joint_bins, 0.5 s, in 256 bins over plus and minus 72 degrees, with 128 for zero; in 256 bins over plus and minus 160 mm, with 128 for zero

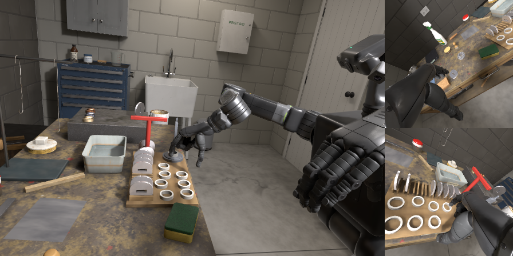R joints 110 42 -90 119 -125 96 -76, 529 -159 71, 17 7 -98, 88 -46 12, 54, tips 15 -1 124, 15 93 125, 6 44 74, -10 40 66, -21 39 59. L joints -28 110 85 123 100 -96 53, 381 281 238, 0 0 -100, -100 0 0, 96, tips 15 12 123, 21 -106 124, 4 -106 125, -13 -107 122, -28 -104 102. Torso joints 178. Base. Camera 657 542 411, -19 -93 -32, -98 16 12

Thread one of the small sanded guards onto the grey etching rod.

135 83 119 69 135 125 70 145 128 128 128 128 128 128 128 128 128 128 128 128 128 128 128 128 128 128 128 128 128 128 255 128 128 128 128 128 128 128 128 128 128 128 128 128 128 128 128 128 128 128
